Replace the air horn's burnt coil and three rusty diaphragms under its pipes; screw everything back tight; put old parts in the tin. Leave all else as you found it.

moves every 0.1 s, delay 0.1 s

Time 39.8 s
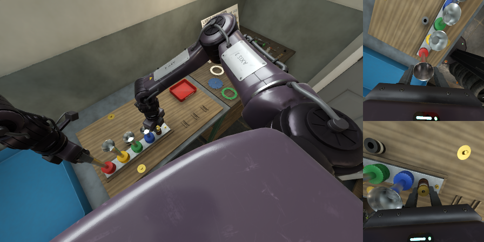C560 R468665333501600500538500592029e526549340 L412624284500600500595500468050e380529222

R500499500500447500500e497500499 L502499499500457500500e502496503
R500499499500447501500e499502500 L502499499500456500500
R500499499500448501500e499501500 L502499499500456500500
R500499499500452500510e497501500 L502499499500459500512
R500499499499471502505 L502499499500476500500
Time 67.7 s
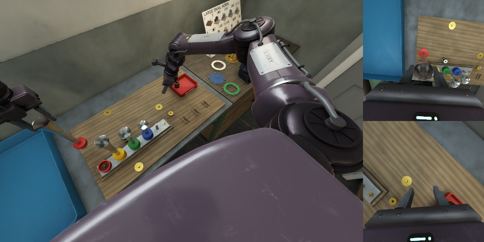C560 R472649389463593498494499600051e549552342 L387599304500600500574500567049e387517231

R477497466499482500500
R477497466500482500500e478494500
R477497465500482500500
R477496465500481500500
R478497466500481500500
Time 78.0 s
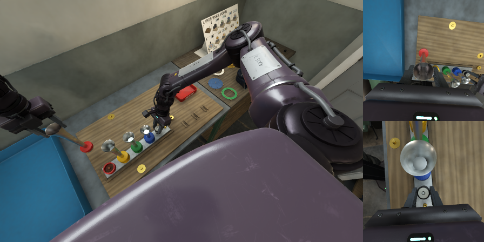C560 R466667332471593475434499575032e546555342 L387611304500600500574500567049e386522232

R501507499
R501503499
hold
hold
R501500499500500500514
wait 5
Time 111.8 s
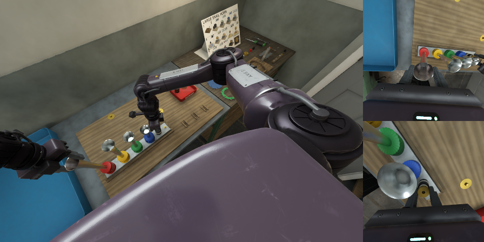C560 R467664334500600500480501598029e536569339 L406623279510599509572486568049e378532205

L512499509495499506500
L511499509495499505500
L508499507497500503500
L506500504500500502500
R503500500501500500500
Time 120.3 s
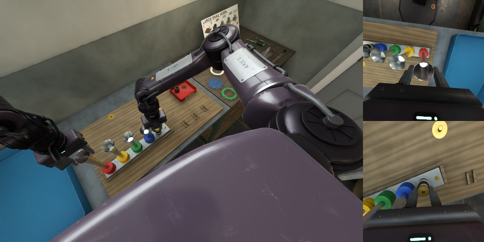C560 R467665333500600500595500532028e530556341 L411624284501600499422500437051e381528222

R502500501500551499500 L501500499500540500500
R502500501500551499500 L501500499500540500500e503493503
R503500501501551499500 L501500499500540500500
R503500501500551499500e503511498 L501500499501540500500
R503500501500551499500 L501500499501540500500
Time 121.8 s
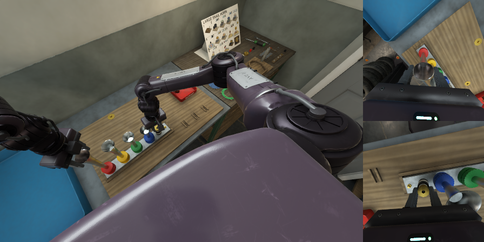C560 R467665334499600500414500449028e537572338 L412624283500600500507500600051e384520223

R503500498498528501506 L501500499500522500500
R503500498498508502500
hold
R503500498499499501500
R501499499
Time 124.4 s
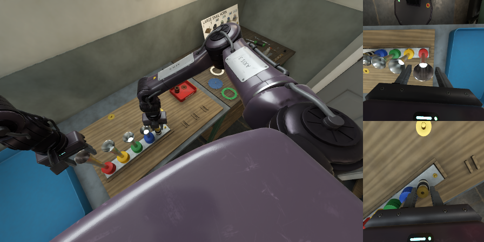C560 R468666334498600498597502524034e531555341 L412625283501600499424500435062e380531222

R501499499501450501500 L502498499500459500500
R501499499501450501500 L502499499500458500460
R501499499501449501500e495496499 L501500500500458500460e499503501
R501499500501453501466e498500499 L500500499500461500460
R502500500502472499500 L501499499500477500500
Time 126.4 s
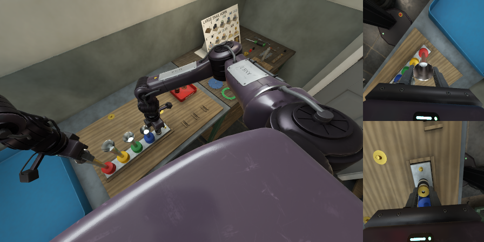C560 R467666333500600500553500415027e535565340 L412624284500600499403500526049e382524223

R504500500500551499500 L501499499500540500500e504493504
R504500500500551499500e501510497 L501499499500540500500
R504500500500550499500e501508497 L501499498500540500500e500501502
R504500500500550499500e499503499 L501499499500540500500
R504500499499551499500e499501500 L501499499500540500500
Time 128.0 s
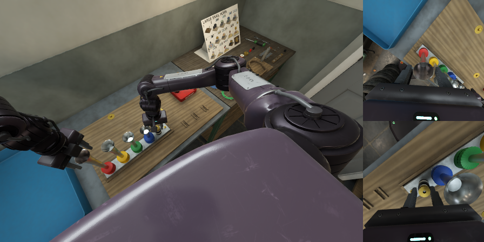C560 R468666334498600498403497478034e540575337 L411624284500600500520500598062e384519224

R501500498501478501500 L501499499500482500500
R501499498501457501500 L501499499500464500500
R501499499501450501500 L501500499500458500500
R501499500501449501500e494487504 L501500499500458500500
R501499500501449501500 L501499499500459500500
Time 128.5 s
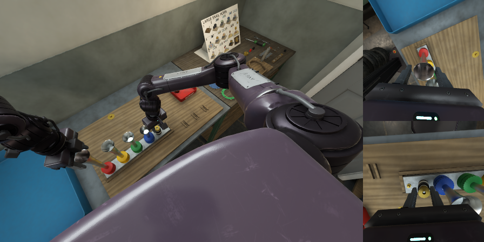C560 R468666334498600498434497425034e539573338 L411624283500600500469500595062e383521224

R500499499501449501500 L501499499500459501500
R501499498501449501500 L501500499500458501500
R501499499501449502500e494487503 L501499499500458500500
R501500500501449501500 L501499499500458500500
R501499500502449501500 L501499499500458500500e500504503
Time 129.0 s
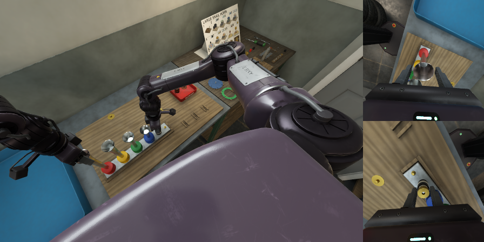C560 R468666333498600497516498401034e537566340 L411624283500600499414500551062e381525223

R501499499502450502500 L501499499500459500500
R501499499501450501500 L501499499500459500500
R501499499501449501500 L502500499500458500500
R501499499501449501500e491485501 L501500499500458501500
R501499500501449501500 L501499499500458501500e500504503
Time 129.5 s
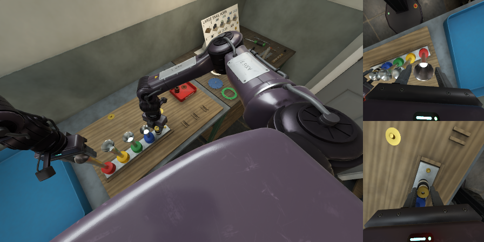C560 R468666334498600498595501468034e533560341 L412624283501600499406500465062e380529222

R501499500501449501500 L501499499500459500500
R501499499501449502500 L501500499500459500500
R501499499501449502500 L501499499500458500500e502496503
R501499499502449501500 L501499499500458500500
R501500499502449501500 L502499499500458500460e500500501
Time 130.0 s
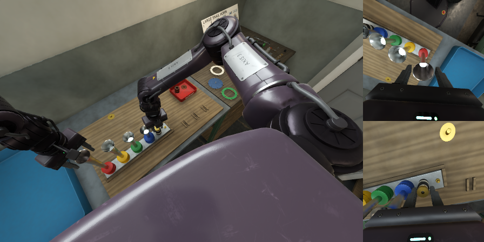C560 R468666334498600498579503561034e529551341 L411624283501600500460500408062e380530222

R501500499501450501500e493494499 L501500499500458500460e500502502
R501499500501454501466e499503500 L501499499500462500460
R501499500502472499500 L501499499500477500500
R502499500502495498500 L502499500500497501500
R501499500501521499500 L501499499500518501460
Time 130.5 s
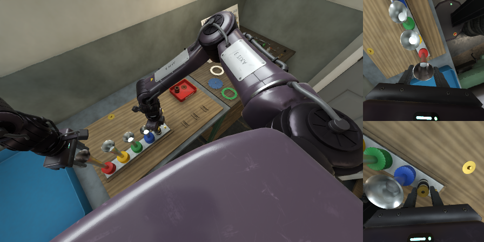C560 R468666334499600499518501598034e526549340 L411625283501600500519500402051e380531221

R501500499500542500500 L502499499500533500490
R501500501501550500500 L502499499500539500490
R501500501501551500500 L502499499500541500490
R501500501500552500500 L502499499500541500500e503493504
R501500501500552500500 L502499498500541500500
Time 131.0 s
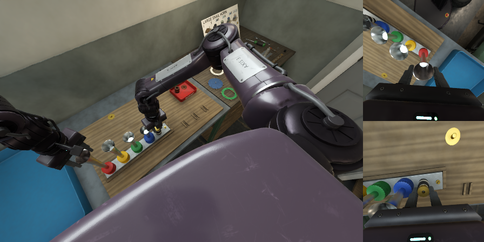C560 R468666333500600500583500556028e529555341 L412625284500600500456500410051e380530222

R502500501500552500500 L502499498500541500500
R502500502501552500500 L501499498500541500500
R502500502501552500500e504512498 L501499498500540500500e503493503
R503500502501552500500 L501499498500540500500
R503500502500552500500 L501499498500541500500
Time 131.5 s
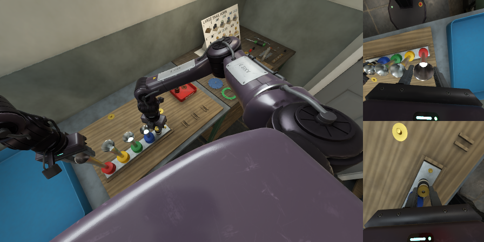C560 R467666333500600500593500462028e533563340 L412624284500600500406500466051e381526223

R503500501500552500500 L501499498500540500500
R504500501501552499500e502510498 L501499498500540500500e503493504
R504500501500552499500e501508498 L501499498500541500500
R504500501500552499500 L501499498500540500500
R504500500500552499500 L501499498499540500500
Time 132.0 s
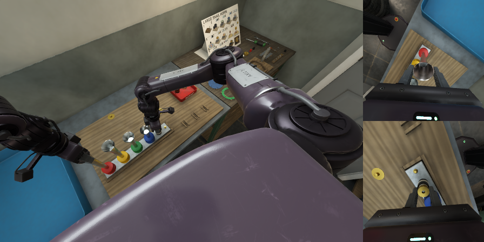C560 R467666333500600500520500402028e536568339 L412624283500600500409500542051e383522223

R503500500500552500500e501509497 L501499498499541500500e500503503
R502500500500551500500e499502499 L501499499500540500500
R502500500500551500500 L501499499500540500500
R502500500500551500500 L501499499500540500500
R502500500500551500500e500508497 L501499499500540500500e499503502
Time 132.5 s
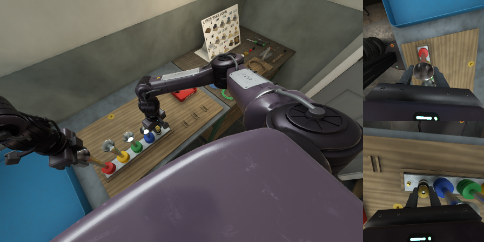C560 R468666333500600500429500429027e538573338 L412625284500600500465500594051e383522224

R502500500500547500510 L501499499500537500511
R502500500499528501507 L501499499500522500500
R502500500498508502500
hold
R501499500
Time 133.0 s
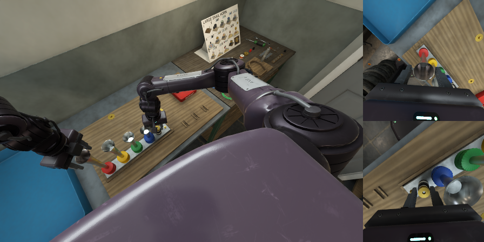C560 R468666334499600499403498476034e539576337 L412625283500600500507500600061e383522224

hold
hold
hold
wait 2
R501499499500478501500 L501499499500482500500
R501499499501456501500 L501500499500464500500
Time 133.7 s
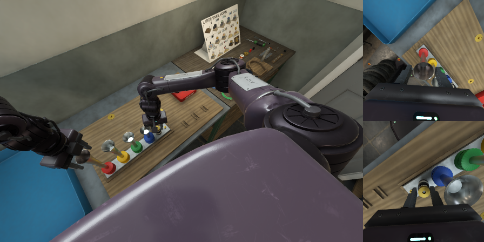C560 R468666334498600498403497475034e540576337 L411625284500600500506500600062e383522224

R501499499501450501500 L501500499500458500500
R501500499501449501500e494488504 L501500498500458500500
R501500499501449501500 L501499499500458500500
R501499499501449501500 L501499499500459500500
R501499499501449501500 L501499499500459500500
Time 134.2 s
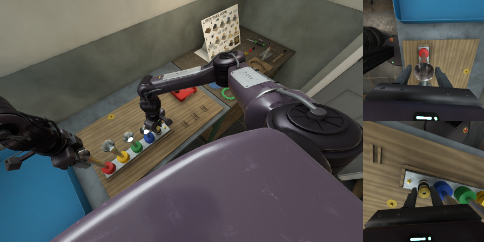C560 R468666334498600498461497408034e538571339 L412625283500600500436500577062e381526223

R501499499501449501500e494488503 L501499499500458500500
R501499500501450502500 L501499499500458501500
R501499500501450502500 L501500499500458500500e500504503
R502499499502449501500 L502500499500458500500
R501499499502449501500 L502499499500459500500
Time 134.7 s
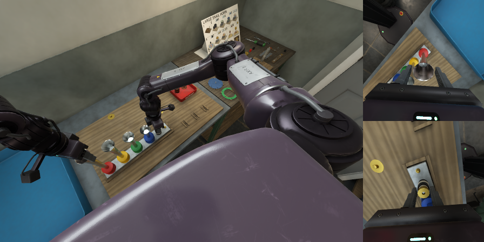C560 R468666334498600497555499416034e536565340 L411625283500600500400500507062e380529222

R501499499501449501500e490486502 L501499499500459500500e501501503
R500499499501449501500 L500499499500458500500e502494502
R501499500501449501500 L501499499500458500500
R501500499501449501500 L502499499500459500500
R501500499501449502500 L501499499500458500500
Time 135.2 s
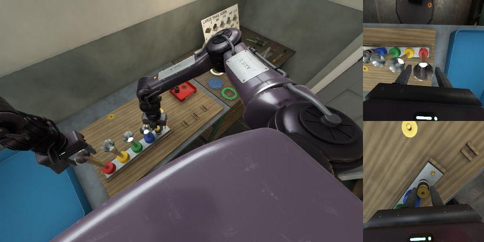C560 R468666334498600498599501490034e532557341 L411624283500600500421500439062e380529222

R501499500501450502500 L501500499500458500500e501501503
R501499499502450501500e488485499 L501500500500458500500e503493505
R501499499501449501500 L501499499500459500460
R501499500501449501500e492491498 L501499499500459500460
R501499499501453501466 L501499499500461500460e500503502
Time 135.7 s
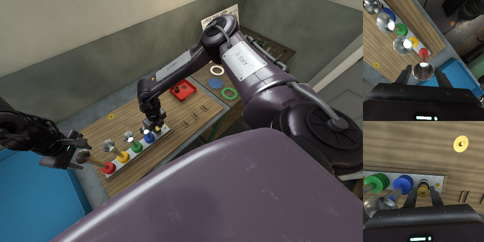C560 R468666334498600498556503583034e527550341 L412625283501600500497500400062e380530221

R501499499502472500500e494499499 L501499499499477500460
R501499500502496498500 L501499499500497500490
R502500499501522498500 L502499499500517500490
R501499499501541499500 L501499499500533500490
R501499501501549500500 L502499499500539500500
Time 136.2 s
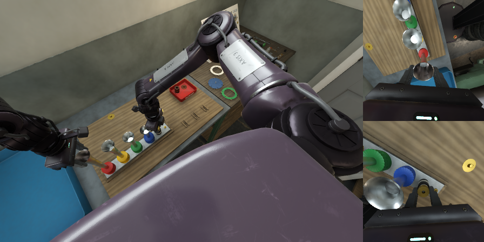C560 R468666333500600500522500598029e526549340 L412624283501600500528500404049e380530221

R501499501501551500500 L502499499500540501500e502493504
R501499501501552500500 L501499499500541500500
R501499501501551500500 L501499499500541500500
R502499501501551500500e505511499 L501499498501540500500e503493503
R502499502501551500500 L501499498501540500500
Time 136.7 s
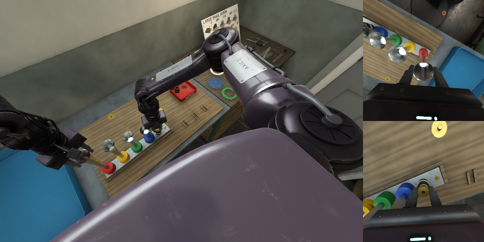C560 R468666333500600500592500540029e531558341 L412625284501600499454500411049e381528222

R502499502501551500500 L501499499501540500500
R503499502501551500500 L501499498501540500500
R503499502500551500500 L501499498501540500500
R503499501500552500500e503510498 L501499498500540500500e503493503
R504499501501551499500 L501499498500540500500
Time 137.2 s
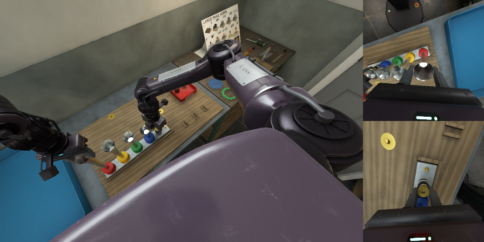C560 R467666333500600499579500439029e534565340 L412625283500600499403500476049e382525223

R504499501501551499500 L501499498500540500500
R504499501500551499500 L501499498500540500500
R504499500500551499500 L501499498500540500500e500501501
R504499500500551499500 L501499498500540500500
R504499500500551499500e501506498 L501499498500540500500
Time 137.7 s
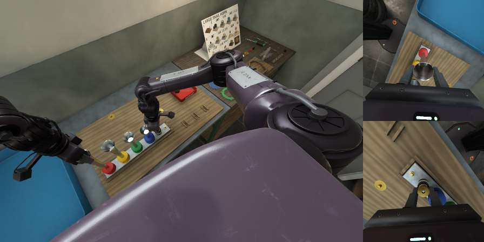C560 R467666333500600500493500400029e537571338 L412625283499600500414500550049e383522223

R504499499500551500500e498499500 L501499499500540500500
R504499499500551500500e499501500 L501499499499540500500e498504502
R504499499499551500500e500507498 L501499499499540500500
R504499498499547500510 L501499499500538500500
R503499498498528501505 L501499499500525500500
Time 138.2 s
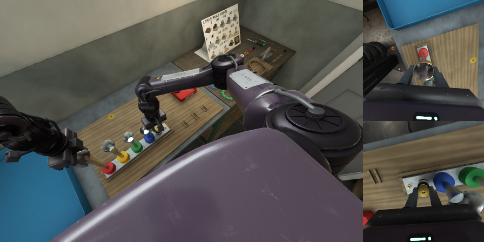C560 R467666334499600500419500442029e538574337 L412625283499600500465500594049e383522223

R502499499497508502500
R502499499
hold
hold
hold
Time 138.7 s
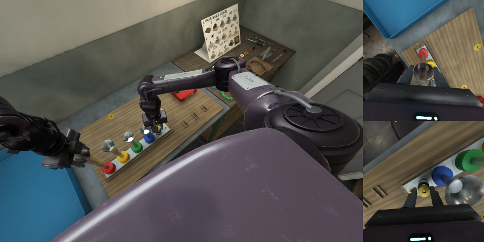C560 R468666334498600498404498473034e540575337 L411625283499600500491500600050e383521223

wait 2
R501499499501478501500
R501499499501456501500
R501499499501449501500e494487504
R501499499501449501500
R501499500501449501500
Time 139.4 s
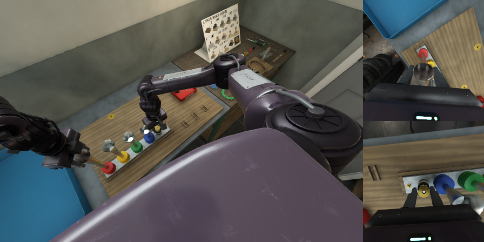C560 R468666334498600498431497428034e539572338 L411625283499600500491500600050e383521224

R501499499501449501500
R502499499501449502500
R502499500501449502500e494487503
R502500500501449501500
R500499499502449501500
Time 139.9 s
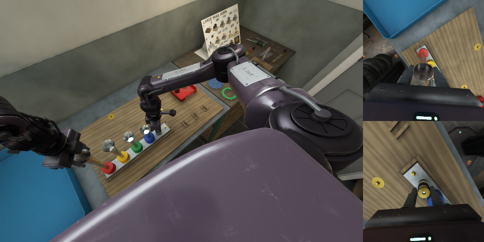C560 R468666334498600497522498403034e537566340 L411625283499600500491500600050e383521224

R501499499502449501500
R501499499501449501500e491488501
R501499499501449501500
R502499500501449502500
R502499499501449501500e490486500
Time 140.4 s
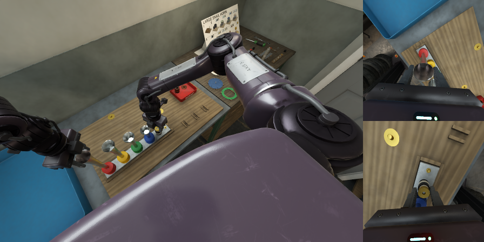C560 R468667334498600498594501465034e533560341 L411625283499600500491500600050e383522224

R501499499501449501500 Le500503502
R500499500501449502500
R502499500501449502500e488485499
R502499499502449501500
R501499499502449501500e492492498
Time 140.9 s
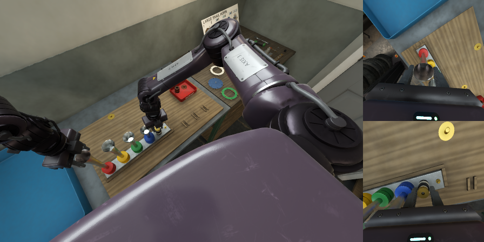C560 R468666334498600498586503550034e529551341 L411625283499600500491500600050e383522224

R501499499501449501500
R502499500501449501500e499500500 Le501500502
R501499500501449502500e499501500
R502500499501452501466e498503500
R501499500502471499500
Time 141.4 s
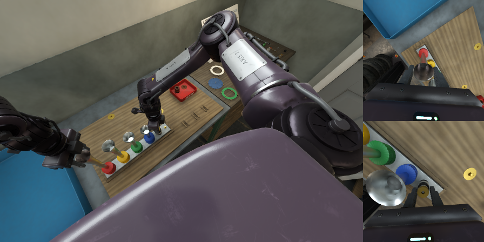C560 R468667333498600498496502600034e527548340 L411625283499600500492500600050e383522224

R501499499502495498500
R501499500501522498500
R501500501501542500500
R501500501501550500500
R501500501500552500500
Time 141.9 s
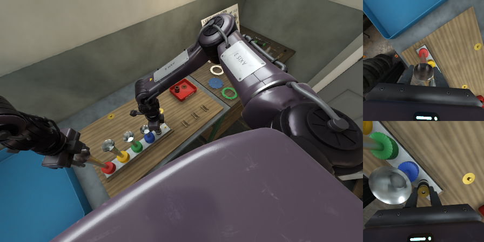C560 R468666333500600500502500600029e527551341 L411624284499600500492500600050e383521224

R501500501500552501500
R501500501501552501500
R501500501501552500500
R501500501500551500500e503513498
R501500501500551500500
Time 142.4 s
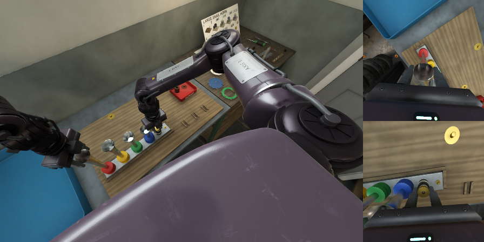C560 R468666333500600500579500562028e532559341 L411624284499600500492500600050e383521224

R501500501501552500500
R501500501501552500500
R502500501500552500500e502510498
R502500501500552500500
R502500501500551500500
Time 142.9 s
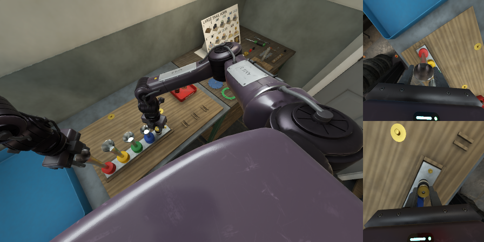C560 R468666333500600500595500470028e535566340 L411625284499600500492500600050e383522224

R502500501500551500500
R502500501500552500500
R502500501500552500500
R502500501500552499500e498504498
R502500501500552499500e496499500
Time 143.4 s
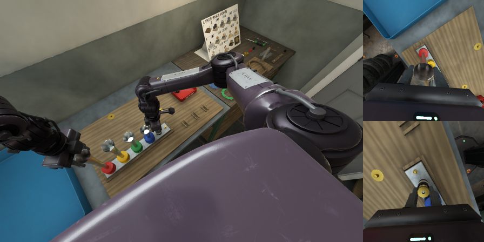C560 R468666333500600500519500402028e538573338 L411625284499600500492500600050e383522224

R502500501500551500500e498502499
R502500501500551500500e498500500
R502500500500548500500
R502500500500530500500
R502500500500511500500
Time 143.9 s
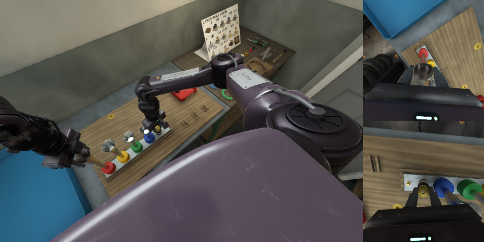C560 R468666334500600500431500428027e537573338 L411625284499600500492500600050e383521224

hold
hold
R502500500500515500500
R502500500500527500500
R502500500500520500500
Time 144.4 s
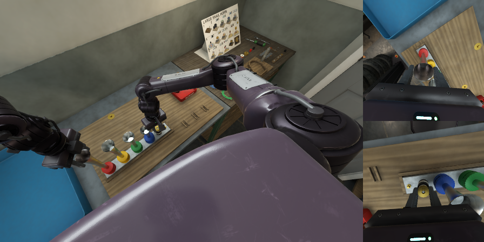C560 R468666334500600499423500437027e538574337 L411625284499600500492500600050e383521224

R502500500500508500500
hold
hold
R502500500500515500500e498501499
R502500500500528500500
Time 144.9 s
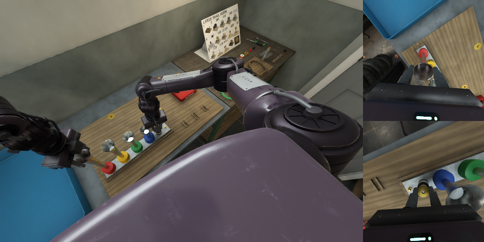C560 R468666334500600500410500456027e538576337 L411625284499600500492500600050e383521224

R502500500500520500500
hold
hold
R502500500500508500500
R502500500500513500510
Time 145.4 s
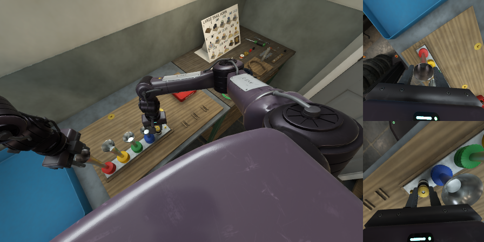C560 R468666334500600499402500480027e539577336 L411625284499600500492500600050e383522224

R502500499499509501507
R501500499498503502500
hold
R502500500500500502500
R501499499
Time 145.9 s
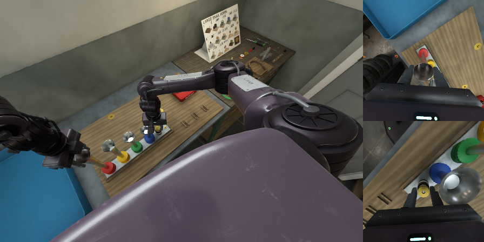C560 R468667334499600498400498492034e540578336 L411625283499600500492500600050e383522224

hold
hold
hold
R501499499500478500500e495493503
R501499499501455501500
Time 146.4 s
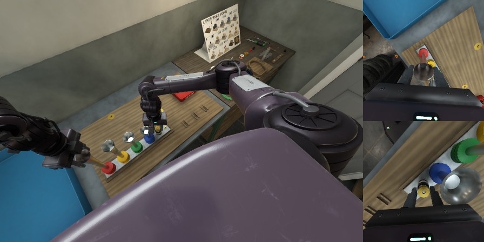C560 R468667333497600498401497487034e541578336 L411625283499600500492500600050e383522224

R501499500501448501500
R502499499501448501500
R501499499501447501500e493487504
R502499499502447501500
R501499499501447501500
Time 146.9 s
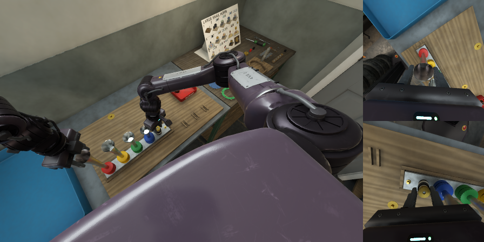C560 R468666334498600498458497409034e539572338 L411625283499600500492500600050e383522223

R501499499501451501466
R501499500502471500500
R502500500502495498500
R502500500501518498500
R501499499501531499500e497504498
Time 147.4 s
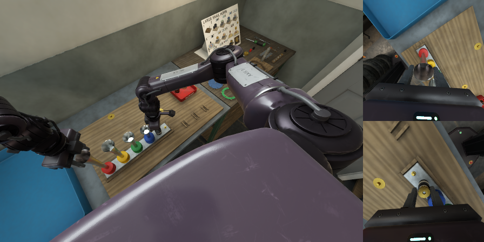C560 R468666334500600499511499401034e536568339 L411625283499600500492500600050e383521224

R501499501501523500500
hold
hold
hold
hold
R501499501500516500500
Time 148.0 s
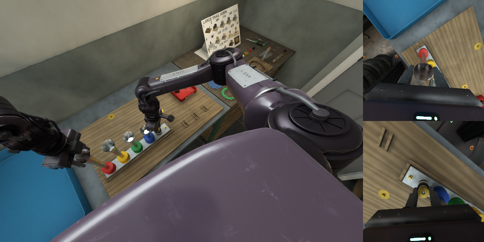C560 R468667333500600500482500402028e536569339 L411625284499600500492500600050e383522224

R501499501500528500500
R501499501500521500500
R502499501501509500500
hold
hold
